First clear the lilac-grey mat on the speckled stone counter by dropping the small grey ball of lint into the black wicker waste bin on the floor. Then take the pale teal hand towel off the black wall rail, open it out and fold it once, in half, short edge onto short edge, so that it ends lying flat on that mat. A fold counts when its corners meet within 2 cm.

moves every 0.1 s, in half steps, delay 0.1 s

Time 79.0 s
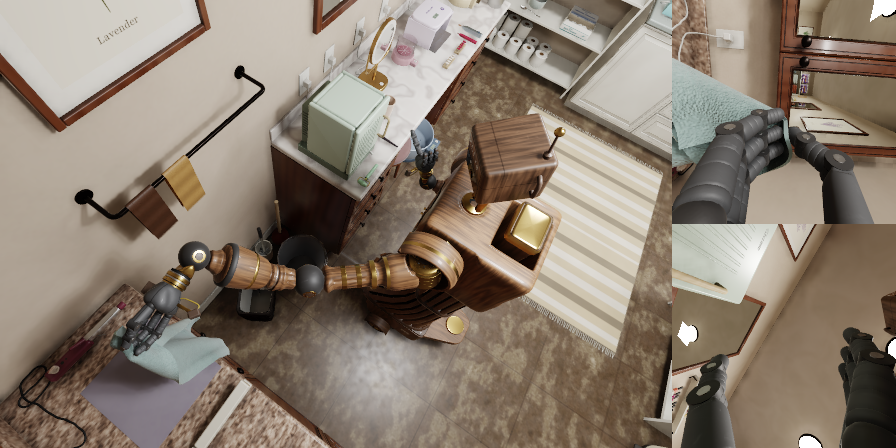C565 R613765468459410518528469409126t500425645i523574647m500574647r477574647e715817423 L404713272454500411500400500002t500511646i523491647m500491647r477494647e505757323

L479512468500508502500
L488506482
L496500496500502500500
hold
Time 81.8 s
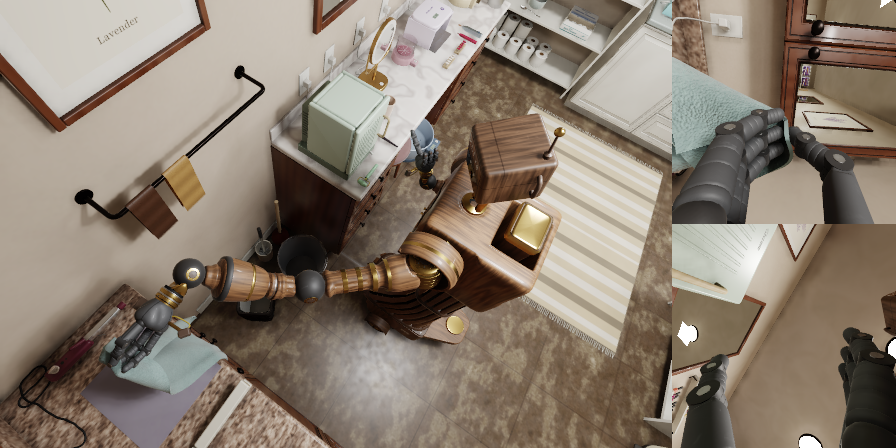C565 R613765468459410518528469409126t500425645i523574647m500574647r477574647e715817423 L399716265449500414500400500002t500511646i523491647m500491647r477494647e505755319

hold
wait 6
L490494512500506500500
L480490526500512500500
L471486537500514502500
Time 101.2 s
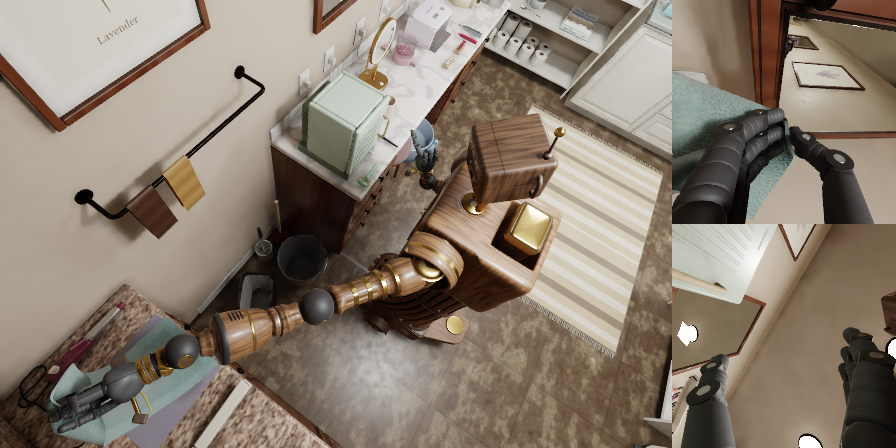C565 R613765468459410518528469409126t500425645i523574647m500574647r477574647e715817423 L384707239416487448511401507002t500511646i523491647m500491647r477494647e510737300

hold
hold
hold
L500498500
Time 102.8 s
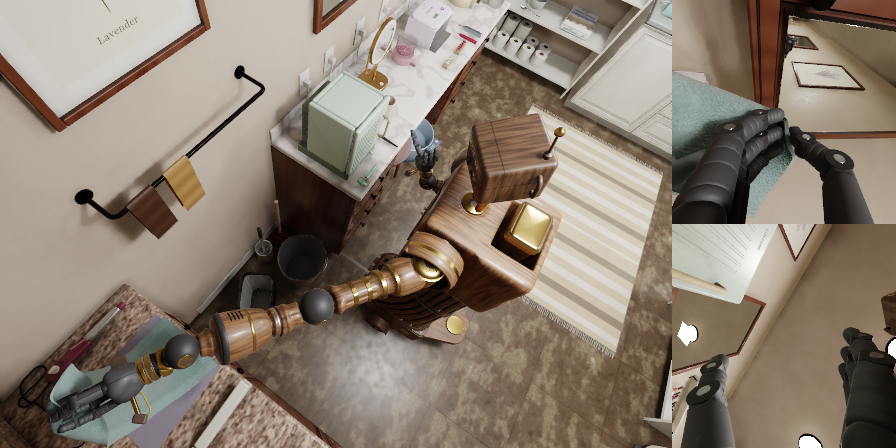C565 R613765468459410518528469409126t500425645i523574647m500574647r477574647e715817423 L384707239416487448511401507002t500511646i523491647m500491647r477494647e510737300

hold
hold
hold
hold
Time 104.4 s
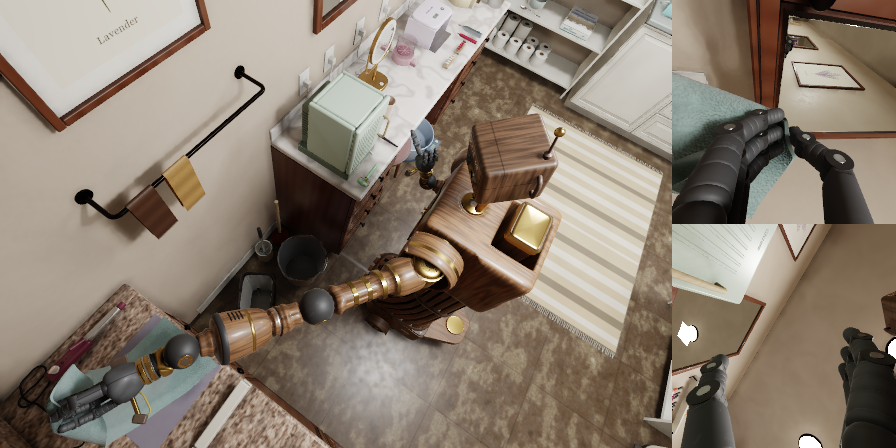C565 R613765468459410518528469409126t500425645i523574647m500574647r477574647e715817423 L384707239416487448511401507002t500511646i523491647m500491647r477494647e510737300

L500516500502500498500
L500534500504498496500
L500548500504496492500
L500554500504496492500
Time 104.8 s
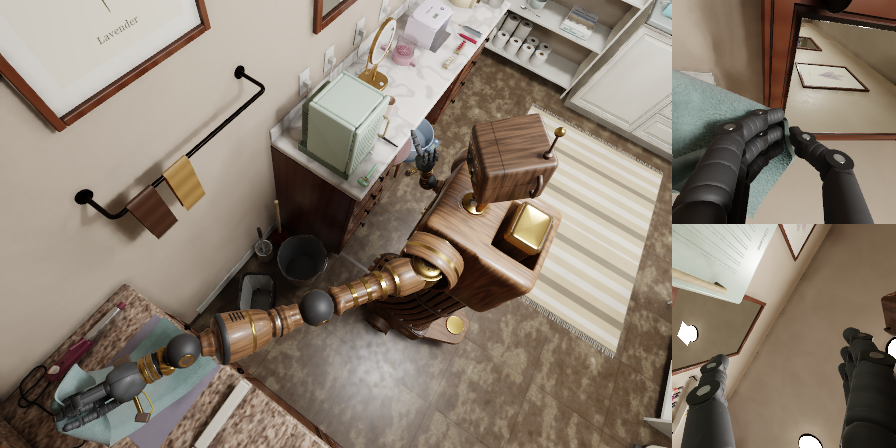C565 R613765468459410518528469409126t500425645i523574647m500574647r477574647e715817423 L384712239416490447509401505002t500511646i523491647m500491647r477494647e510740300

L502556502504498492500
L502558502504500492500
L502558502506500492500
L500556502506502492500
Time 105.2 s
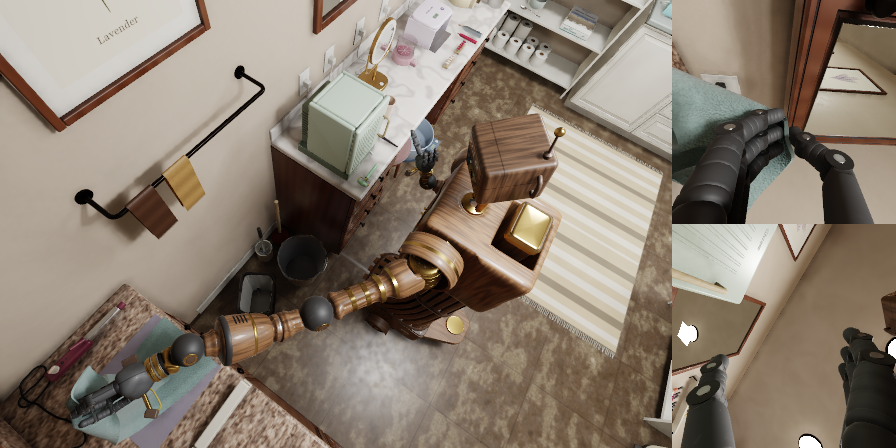C565 R613765468459410518528469409126t500425645i523574647m500574647r477574647e715817423 L384725240416497446502400502002t500511646i523491647m500491647r477494647e511750298

L500556504506502492500
L502558504506502490500
L500556504506502490500
L500556504506502490500
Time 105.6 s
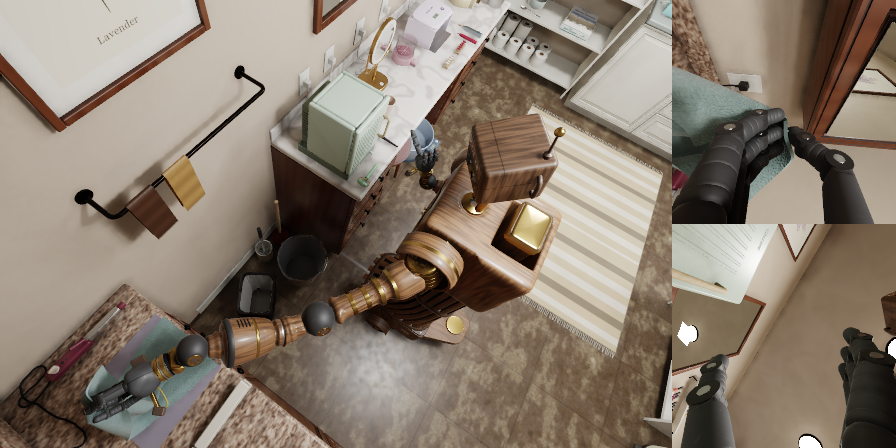C565 R613765468459410518528469409126t500425645i523574647m500574647r477574647e715817423 L384738240415505447496400497002t500511646i523491647m500491647r477494647e512757295

L498558508506500488500
L498556506506500488500
L500550506506502490500
L502540504504502492500
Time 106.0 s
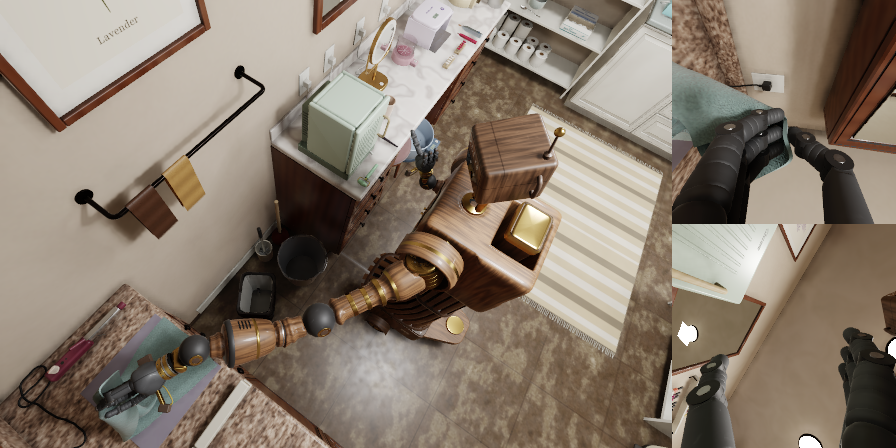C565 R613765468459410518528469409126t500425645i523574647m500574647r477574647e715817423 L383751242416514448488401493002t500511646i523491647m500491647r477494647e513760295

L502522502
hold
L500498500502500500500
hold
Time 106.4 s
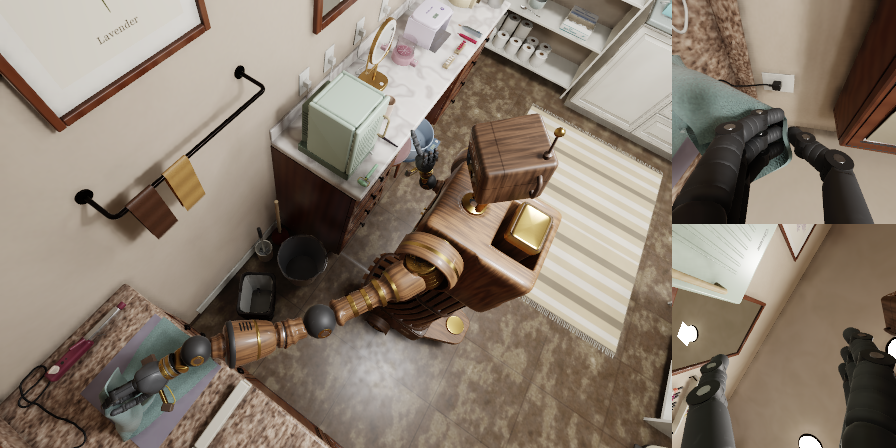C565 R613765468459410518528469409126t500425645i523574647m500574647r477574647e715817423 L383755242416517449485402491002t500511646i523491647m500491647r477494647e514762294

L500498500500500500500
hold
hold
hold
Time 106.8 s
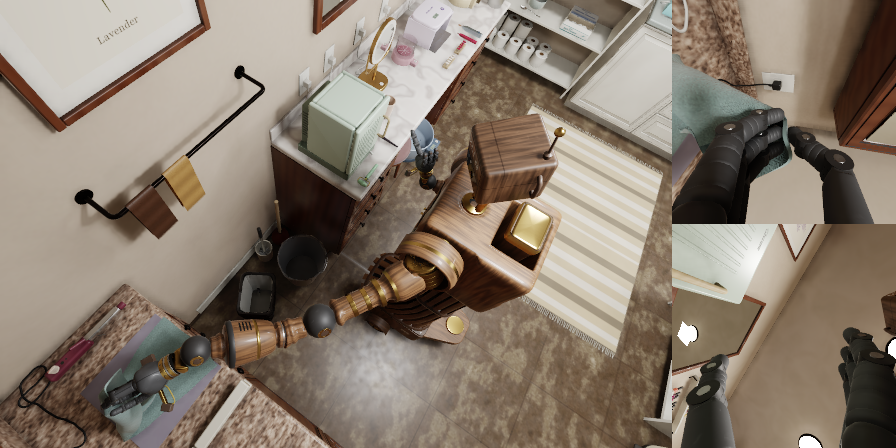C565 R613765468459410518528469409126t500425645i523574647m500574647r477574647e715817423 L383755242416518449485402491002t500511646i523491647m500491647r477494647e513761295

hold
hold
hold
hold
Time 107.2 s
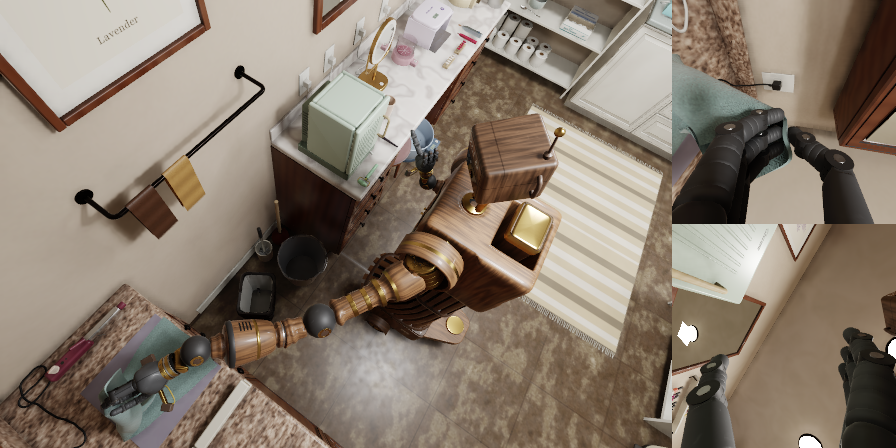C565 R613765468459410518528469409126t500425645i523574647m500574647r477574647e715817423 L383755242416518449485402491002t500511646i523491647m500491647r477494647e513761295

hold
hold
hold
hold
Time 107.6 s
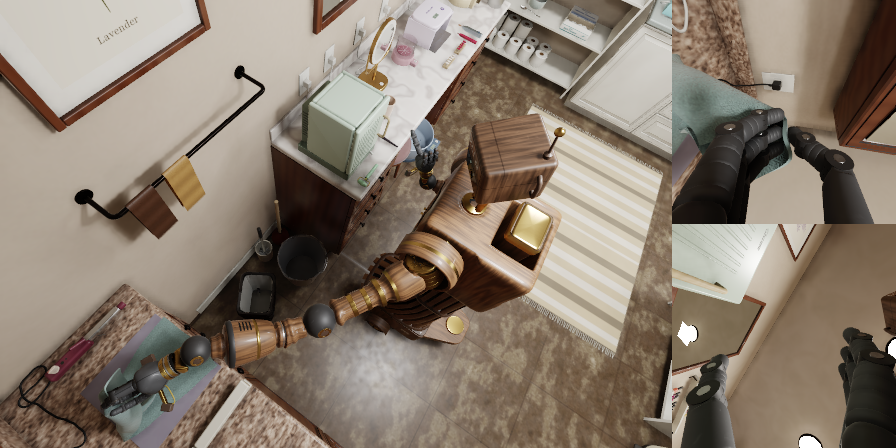C565 R613765468459410518528469409126t500425645i523574647m500574647r477574647e715817423 L383755242416517449485402491002t500511646i523491647m500491647r477494647e513761295

hold
L498516506
L496534512500502498500
L492550518502504496500
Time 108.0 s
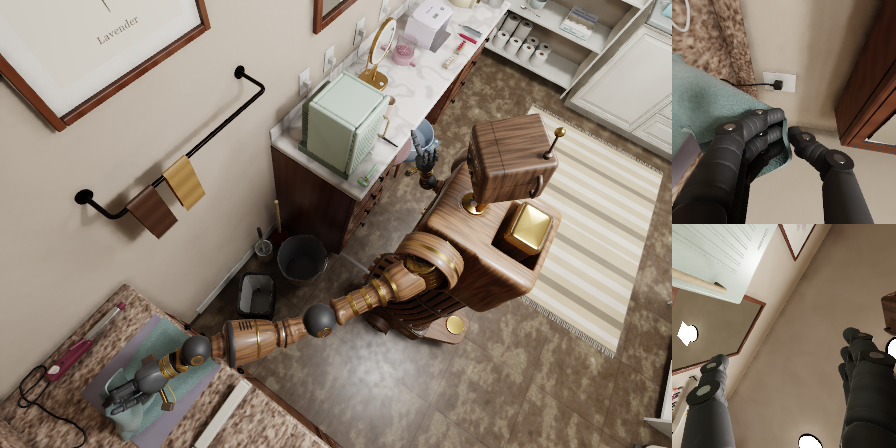C565 R613765468459410518528469409126t500425645i523574647m500574647r477574647e715817423 L383757243416518449485402491002t500511646i523491647m500491647r477494647e513762295

L492558520502504496500
L492560522502504498500
L492562524502506498500
L494562526502506498500
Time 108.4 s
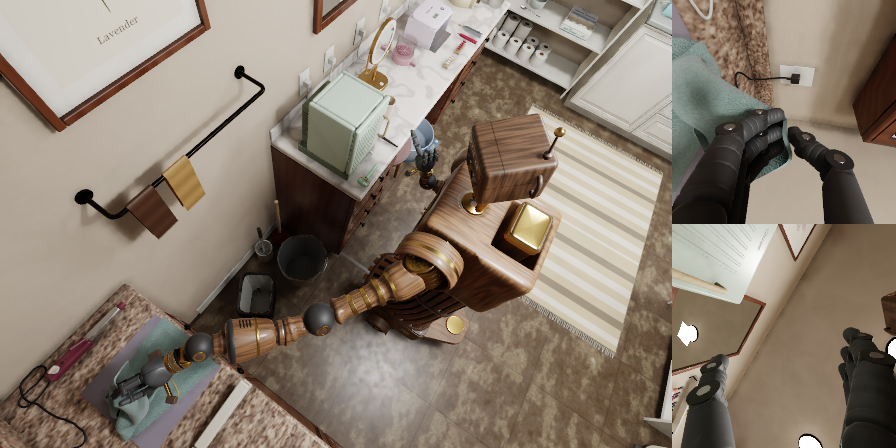C565 R613765468459410518528469409126t500425645i523574647m500574647r477574647e715817423 L381770247415520452482402490002t500511646i523491647m500491647r477494647e514766296

L496560526502504498500
L495558528502502496500
L497560530502502496500
L499558532502502496500
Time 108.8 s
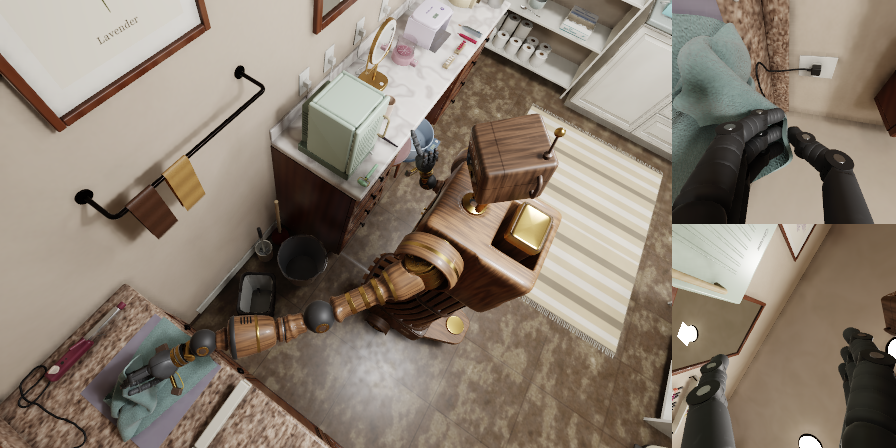C565 R613765468459410518528469409126t500425645i523574647m500574647r477574647e715817423 L380783253414523455480403489002t500511646i523491647m500491647r477494647e514770299

L499558532
L499556532500500498500
L501556532500500496500
L501548530
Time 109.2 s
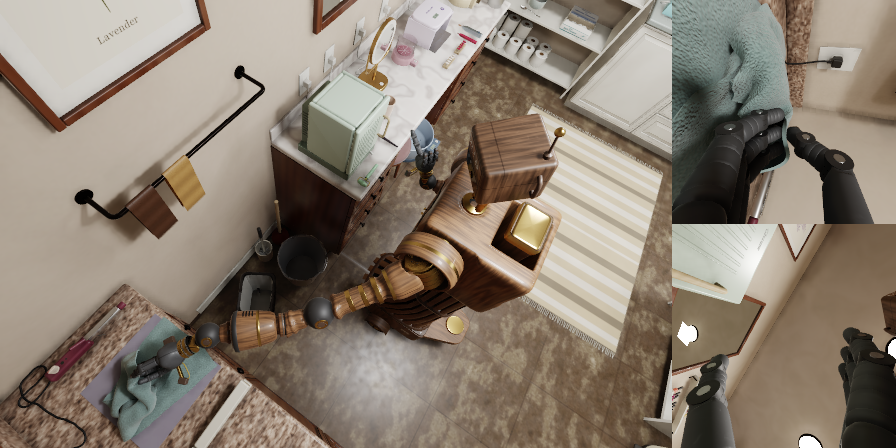C565 R613765468459410518528469409126t500425645i523574647m500574647r477574647e715817423 L380796261414525455478403489002t500511646i523491647m500491647r477494647e514775303

L502538522502500500500
L502522512
L502510504
L500508504
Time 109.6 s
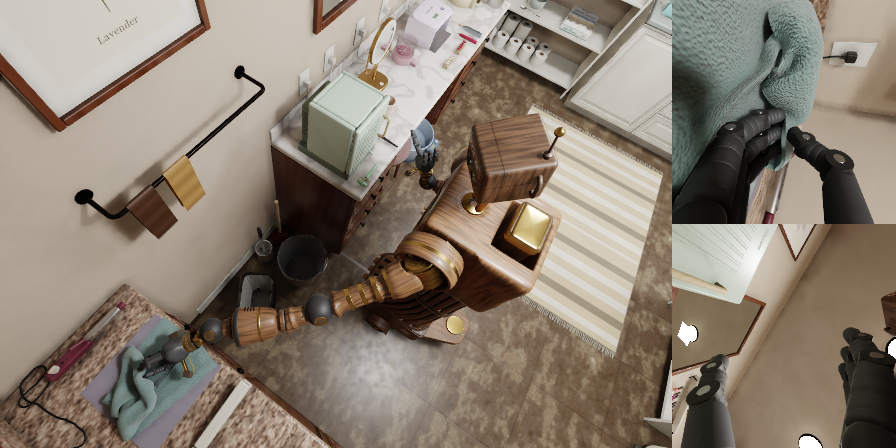C565 R613765468459410518528469409126t500425645i523574647m500574647r477574647e715817423 L380803264414526456477403488002t500511646i523492647m500491647r477494647e514778305

L500508506
L504508512
L506508518500498500500
L510508522
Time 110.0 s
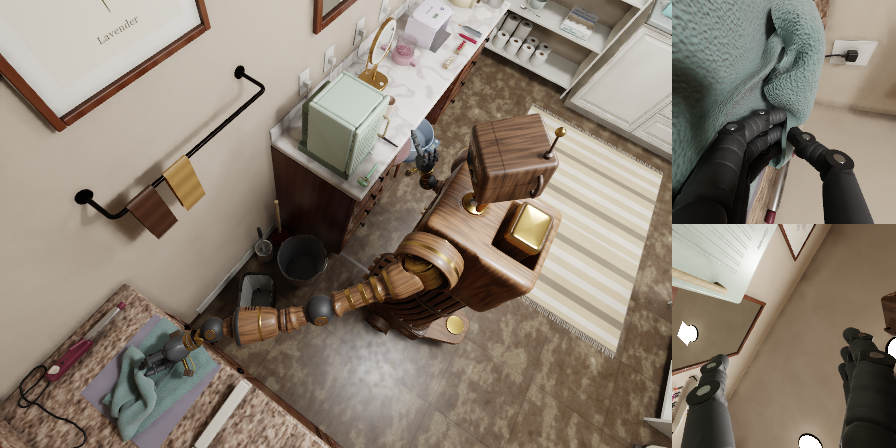C565 R613765468459410518528469409126t500425645i523574647m500574647r477574647e715817423 L381803266414526456477403488002t500511646i523494646m500492647r477495647e514779305

L512506526
L514506526
L512506524
L508506516
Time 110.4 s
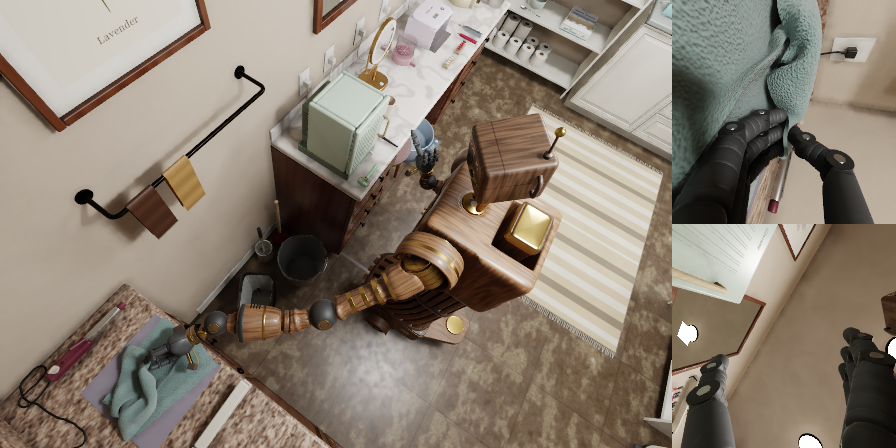C565 R613765468459410518528469409126t500425645i523574647m500574647r477574647e715817423 L383803270414526455477403489002t500511646i523494646m500492647r477495647e518784303

hold
hold
hold
L504492498504498496500
L508476492506498490500
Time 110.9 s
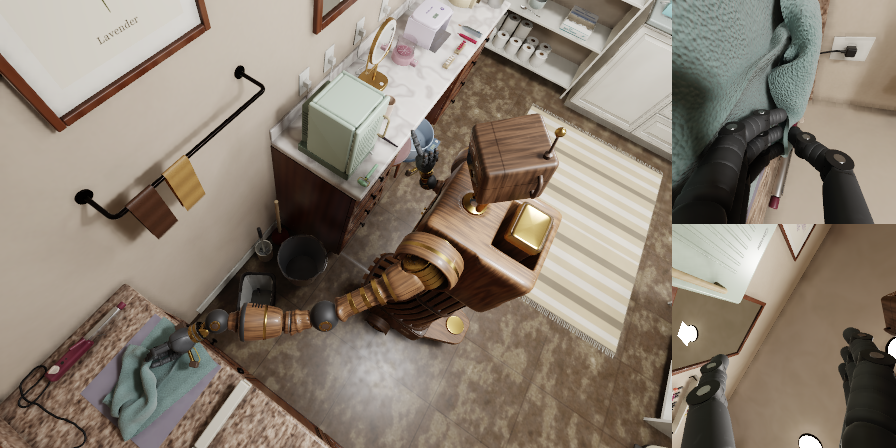C565 R613765468459410518528469409126t500425645i523574647m500574647r477574647e715817423 L383803271414526455477403489002t500511646i523494646m500492647r477495647e519786302

L512454482508496486500
L514440474510496482500
L523438466512496478500
L529448461514498474500
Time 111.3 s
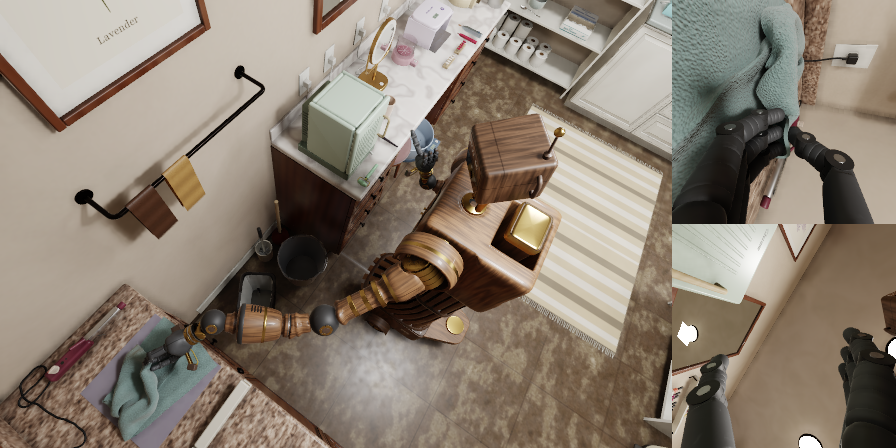C565 R613764468459410518528469409126t500425645i523574647m500574647r477574647e715817423 L386795268419537455468407482002t500511646i523491647m500491648r477495647e518781298

L535460457517498470500
L541474455517498470500
L547494459519500470500
L549516467519500468500
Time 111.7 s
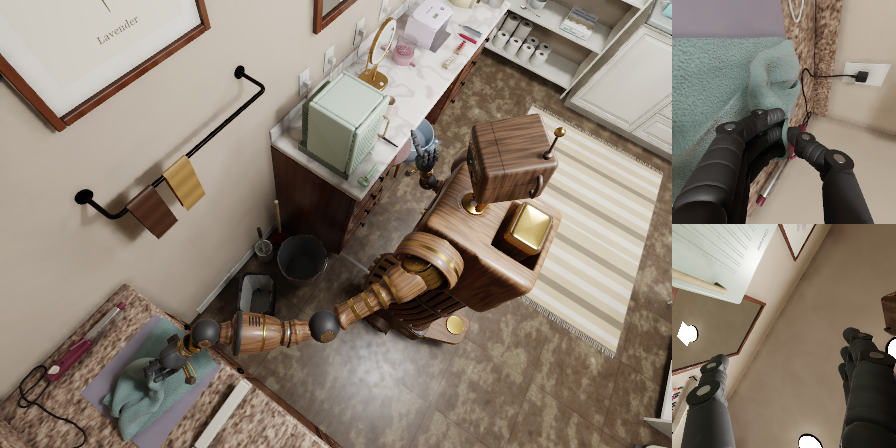C565 R613765468459410518528469409126t500425645i523574647m500574647r477574647e715817423 L393787259429558459450418471002t500511645i523491647m500491648r477495647e518772291

L544536481517500470500
L536552497517500472500
L532558503514498476500
L528556507510498480500
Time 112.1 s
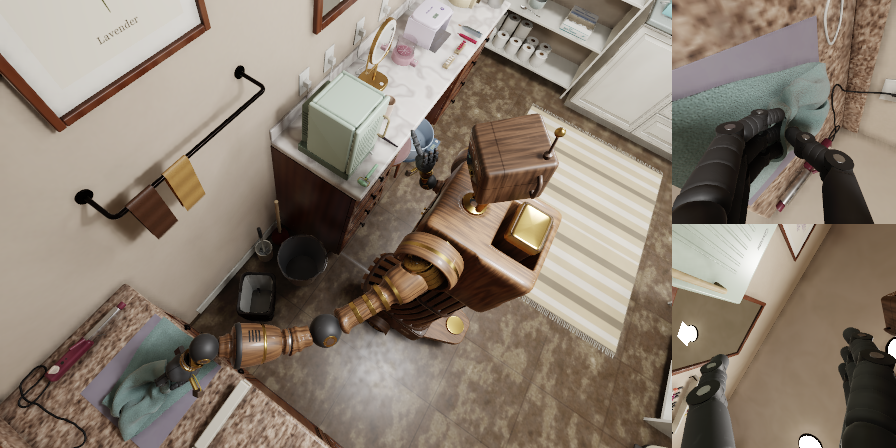C565 R613765468459410518528469409126t500425645i523574647m500574647r477574647e715817423 L403795255444577468434436462002t500510645i523491647m500491648r477495647e518768289

L520548506508498486500
L512536504506500490500
L506522504502500494500
L502512504
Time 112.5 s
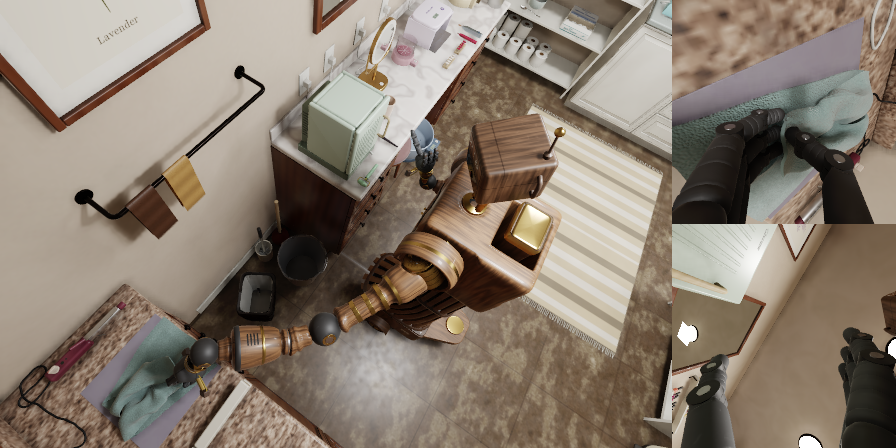C565 R613764468459410518528469409126t500425645i523574647m500574647r477574647e715817423 L408805256454584473427446457002t500510645i523491647m500491648r477495647e518769290

L502508502
L502506500
hold
hold
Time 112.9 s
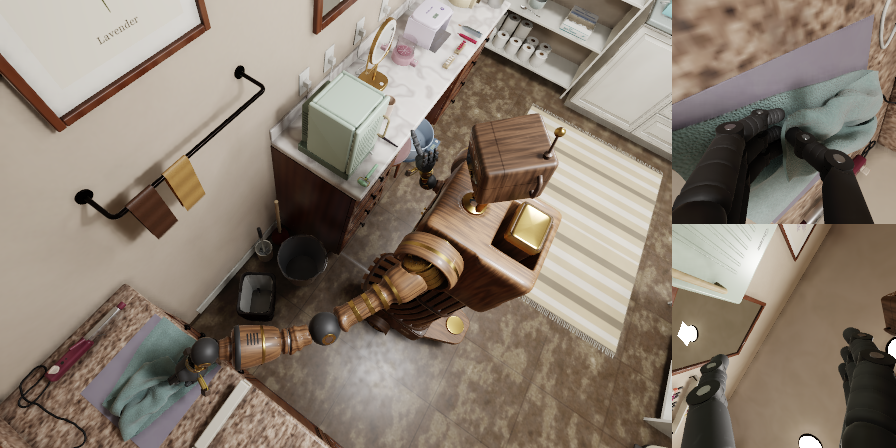C565 R613765468459410518528469409126t500425645i523574647m500574647r477574647e715817423 L408807256454585473427447457001t500510645i523492647m500491648r477495647e518769290

L506504506
L514504512502498498500
L518502516
L518502518500498498500
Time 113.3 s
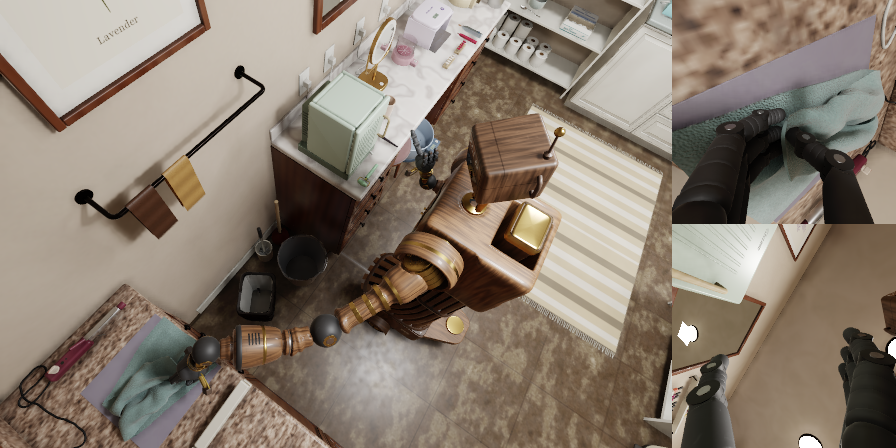C565 R613765468459410518528469409126t500425645i523574647m500574647r477574647e715817423 L409807257455585473427447457001t500511645i523492646m500492647r477495647e519771288

L518502518
L518502518500498500500
L512504514
hold
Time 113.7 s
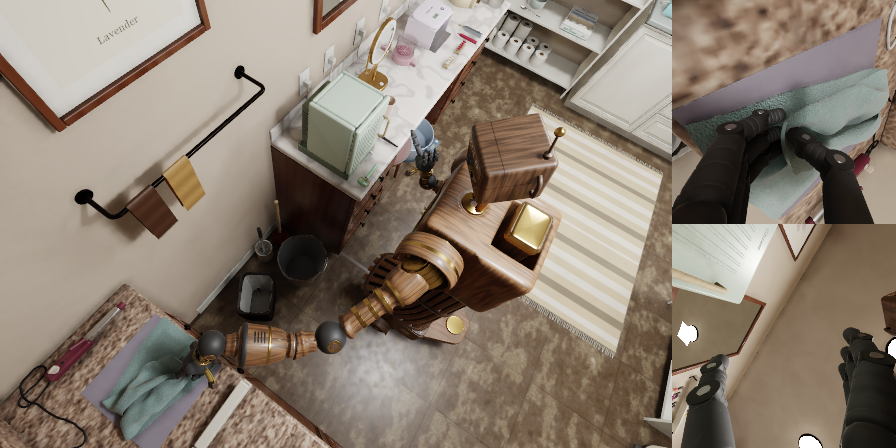C565 R613765468459410518528469409126t500425645i523574647m500574647r477574647e715817423 L413807261455585472428447456001t500511645i523492646m500492647r477495647e523773283

hold
hold
hold
L502498500508500490500
L504496500514500480500
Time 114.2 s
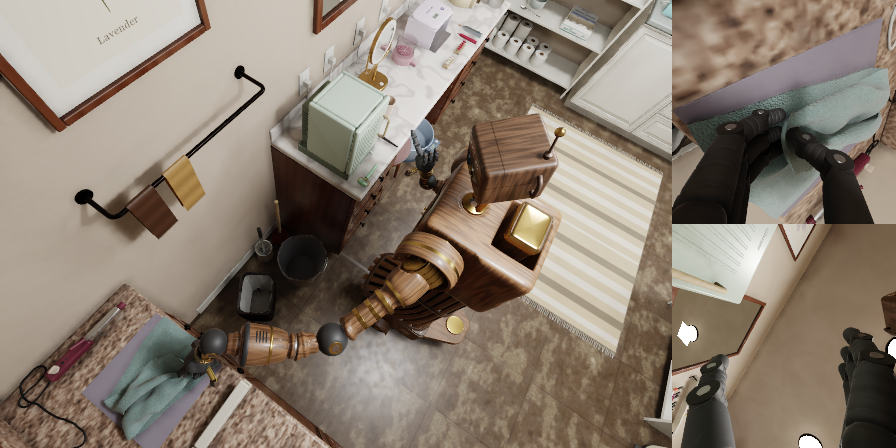C565 R613765468459410518528469409126t500425645i523574647m500574647r477574647e715817423 L413807262455585472428447456001t500511645i523492646m500492647r477495647e524773283

L506498504516500476500
L506504506512500478500
L506506510510502482500
L510504514506502486500
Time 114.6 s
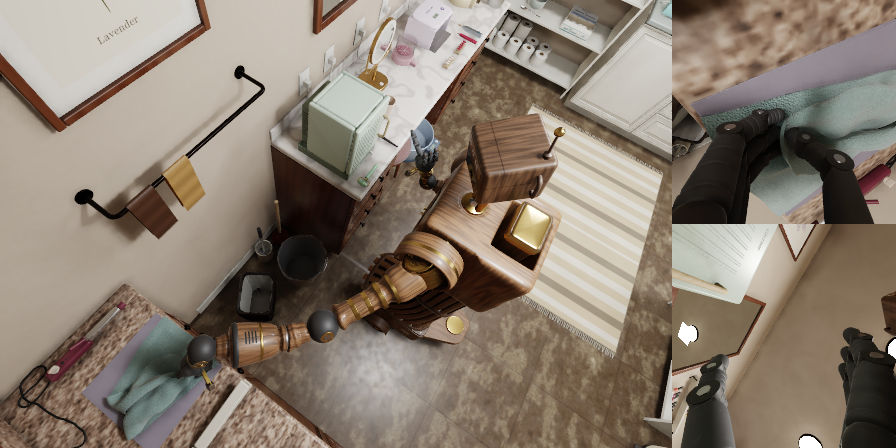C565 R613765468459410518528469409126t500425645i523574647m500574647r477574647e715817423 L415807262468593481421463451001t500511645i523492646m500492647r477495647e515766293

L514504516504500490500
L514506516504498492500
L516504516504500492500
L516504516504500492500
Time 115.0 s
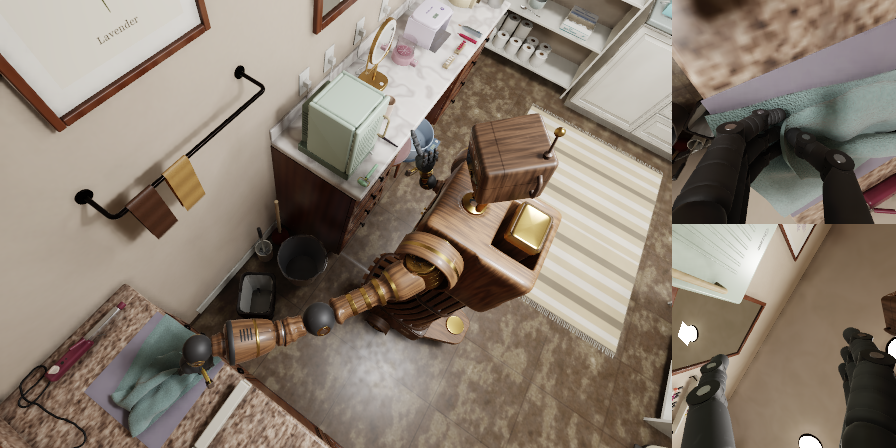C565 R613765468459410518528469409126t500425645i523574647m500574647r477574647e715817423 L417807265475596485418471450001t500511645i523492646m500492647r477495647e513763296

L514506514
L508504508502500496500
hold
hold
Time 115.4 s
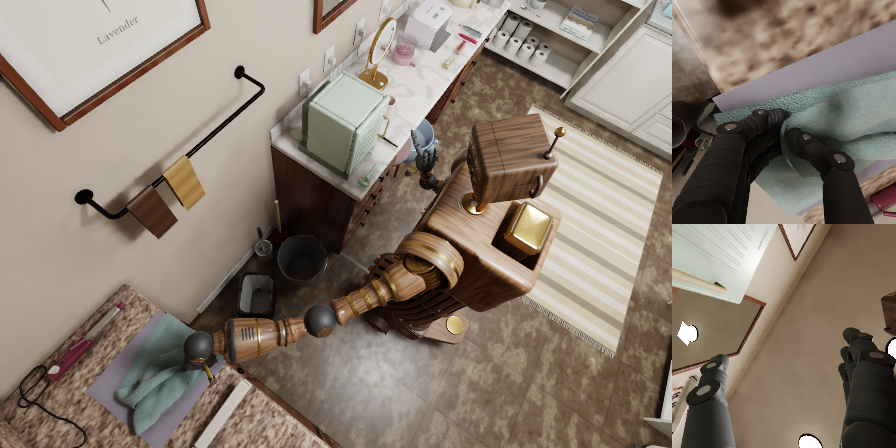C565 R613765468459410518528469409126t500425645i523574647m500574647r477574647e715817423 L419807268479597487417475450002t500511645i523492646m500492647r477495647e514765295

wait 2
L502502502
L502502504
L508500508
L514500516
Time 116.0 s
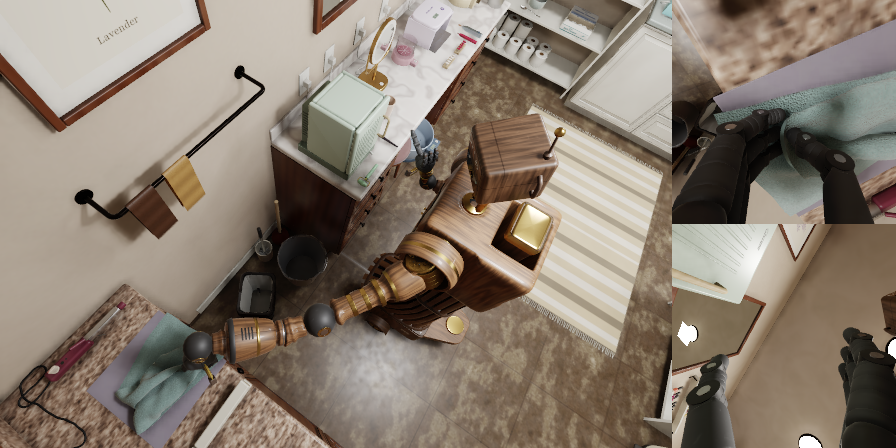C565 R613765468459410518528469409126t500425645i523574647m500574647r477574647e715817423 L420807268479597488417476449002t500511645i523492646m500492647r477495647e514765295

L518502518
L516502518
L512502514
hold
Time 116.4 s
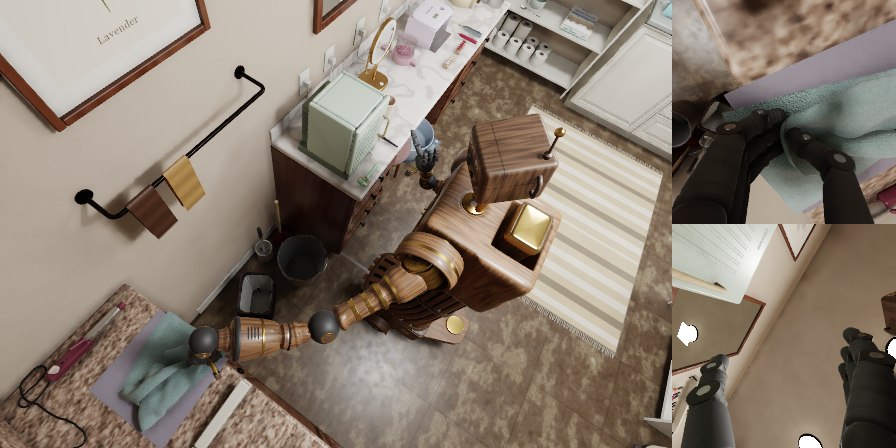C565 R613764468459410518528469409126t500425645i523574647m500574647r477574647e715817423 L423807272479597487417476449002t500511645i523492647m500492648r477495647e517769291

hold
hold
hold
L498492504498494504500
L492484510496488506500
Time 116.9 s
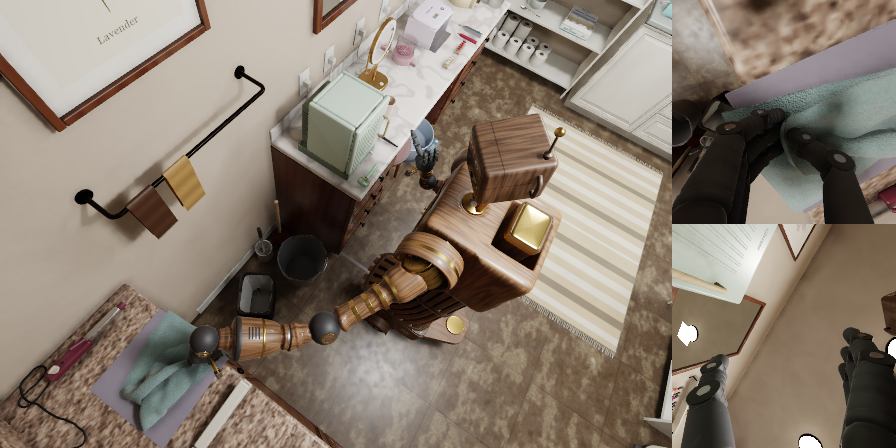C565 R613765468459410518528469409126t500425645i523574647m500574647r477574647e715817423 L423807272479597488417476449002t500511645i523492647m500492648r477495647e518770290

L480486522494482508500
L467492531492478510500
L463502535492480510500
L467508529494482508500
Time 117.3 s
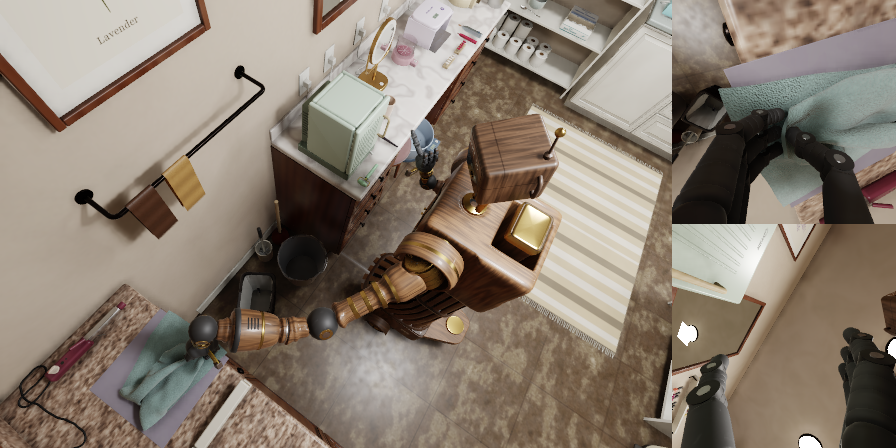C565 R613764468459410518528469409126t500425645i523574647m500574647r477574647e715817423 L419805276476595481426469441002t500511645i523491647m500491648r477495647e515771295

L480512518496488504500
L492514506498496502500
L498510490498502502500
L498504478500506502500
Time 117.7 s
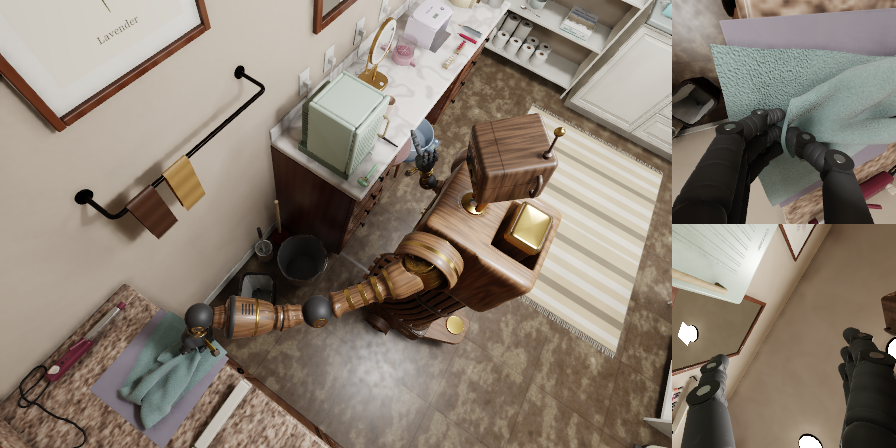C565 R613765468459410518528469409126t500425645i523574647m500574647r477574647e715817423 L414807280474593475432464435002t500511645i523491647m500491648r477495647e512771303

L501504460500510500500
L501504446500512500500
R500498498 L503504438500514500500
L503502440500514500500
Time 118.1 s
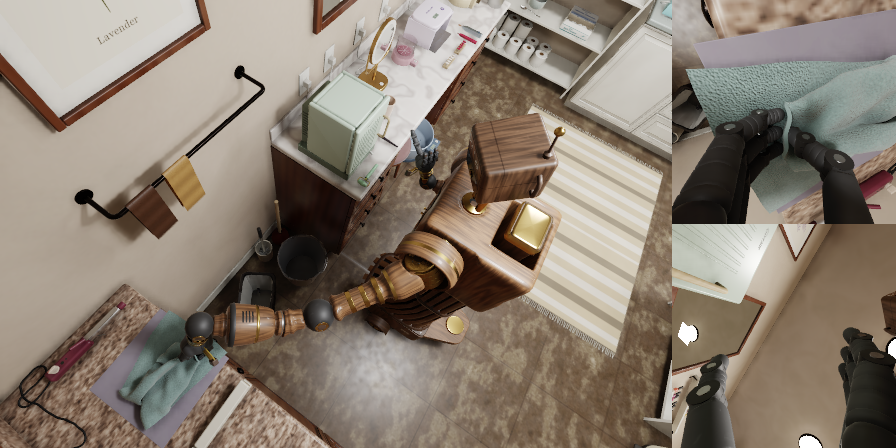C565 R613765469459410518528469409126t500425645i523574647m500574647r477574647e715817423 L414807274472593477429464440002t500511645i523491647m500491647r477495647e513769299

L501504448500512500500
L501502460500508500500
L502492476498504502500
L504484492496500502500
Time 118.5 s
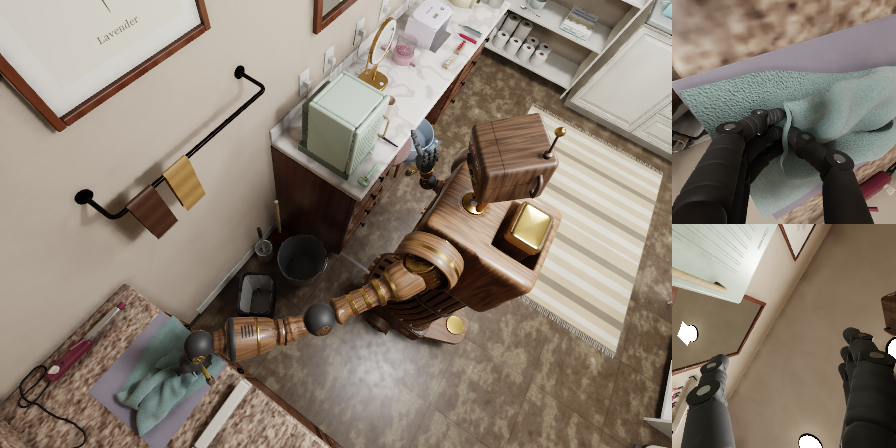C565 R613765469459410518528469409126t500425645i523574647m500574647r477574647e715817423 L414807264470593480424464446002t500511645i523491647m500491647r477495647e514765296

L504488500498498502500
hold
hold
L500498500
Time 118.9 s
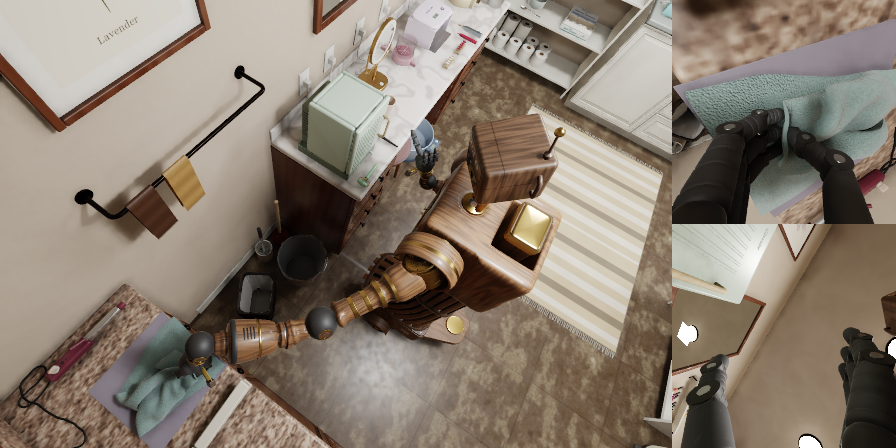C565 R613764468459410518528469409126t500425645i523574647m500574647r477574647e715817423 L415805263469593478425462446002t500511645i523491647m500491647r477495647e515766294

L498498502
L490498516
L479498532
L477502536
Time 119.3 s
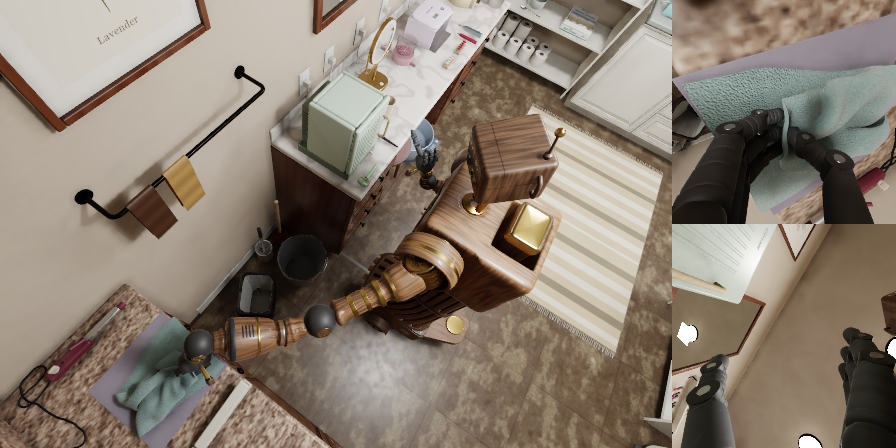C565 R613764468459410518528469409126t500425645i523574647m500574647r477574647e715817423 L413805265469593479425462446002t500511645i523491647m500491647r477495647e514766295

L481506532
L490512520
L498512508
L502510504
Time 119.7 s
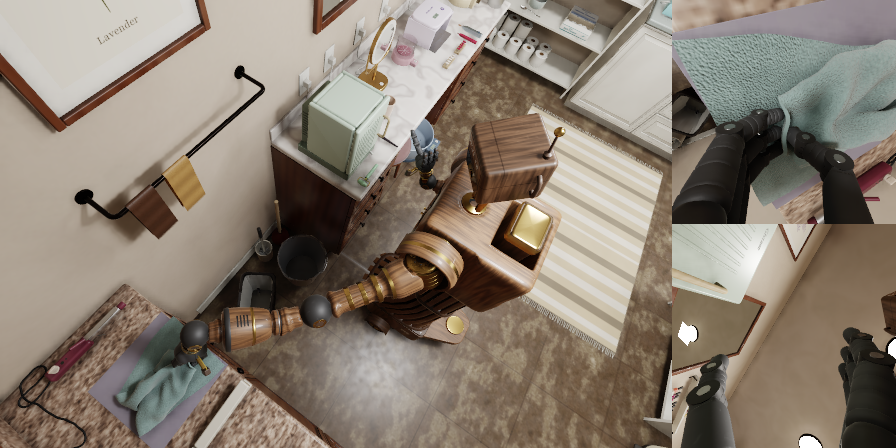C565 R613764468459410518528469409126t500425645i523574647m500574647r477574647e715817423 L410807270469593478425462446002t500511645i523491647m500491647r477495647e511763302

L504504506
L512502522502498498500
L519504538502496496500
L525502546502496496500
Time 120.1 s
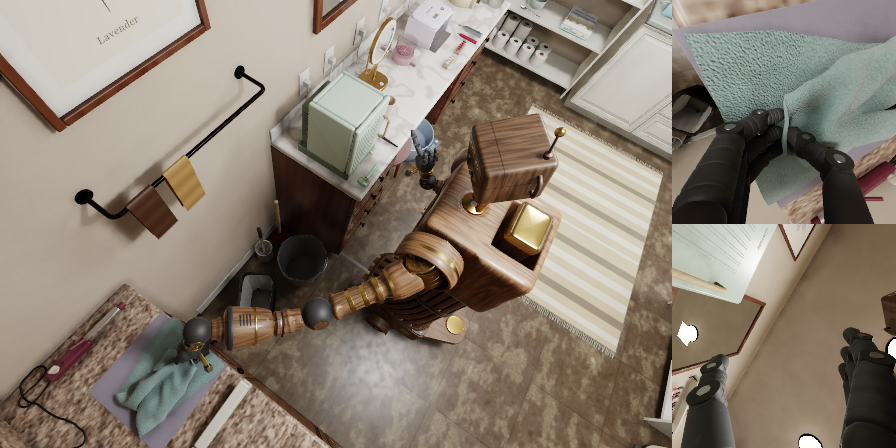C565 R613764468459410518528469409126t500425645i523574647m500574647r477574647e715817423 L412807274470593478425463445002t500511645i523492647m500492647r477495647e512767301

L527502547504496496500
L519500532
L508494512
L498486496500500500500
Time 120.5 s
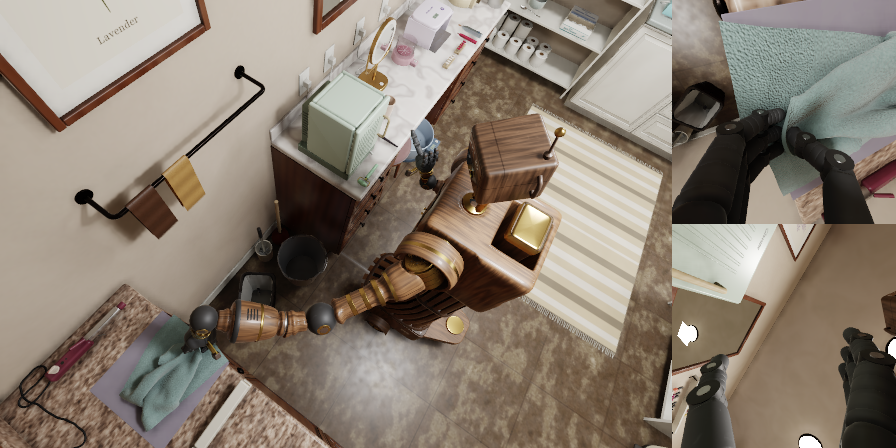C565 R613764468459410518528469409126t500425645i523574647m500574647r477574647e715817423 L416807281472594479426465443002t500511645i523492647m500492647r477495647e515773298

L494480488
L496484492
hold
hold
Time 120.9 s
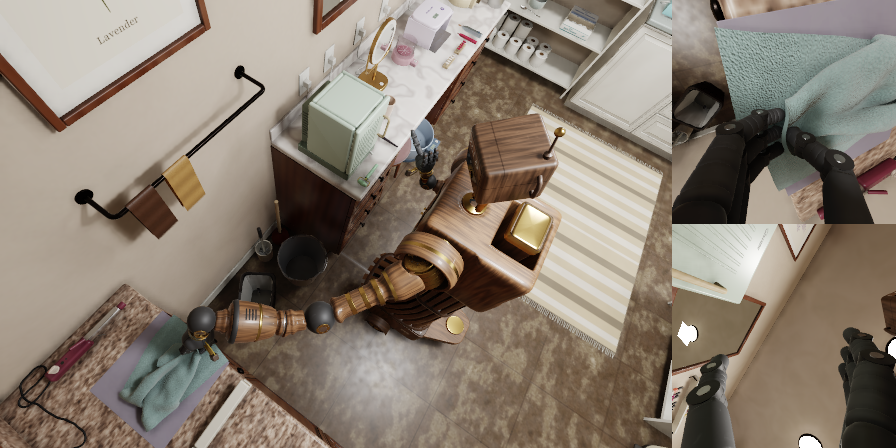C565 R613764468459410518528469409126t500425645i523574647m500574647r477574647e715817423 L415804280472594479426465443002t500511645i523491647m500491647r477495647e514771299

hold
L476492484492512510500
L455488469486522520500
L449492465486524524500
L455502469488522522500
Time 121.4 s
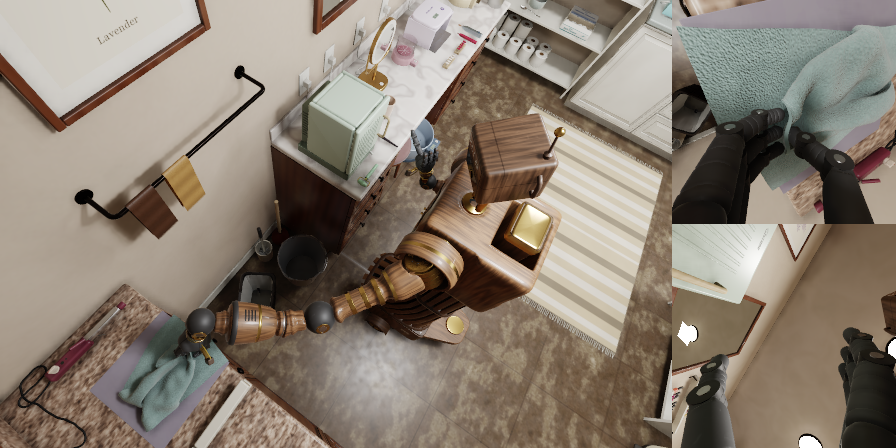C565 R613764468459410518528469409126t500425645i523574647m500574647r477574647e715817423 L410803276464590477424457451002t500511646i523491647m500491647r477495647e514771298

L474512486496516506500
L494516504506508490500
L502520512508504486500
L504520512506502488500
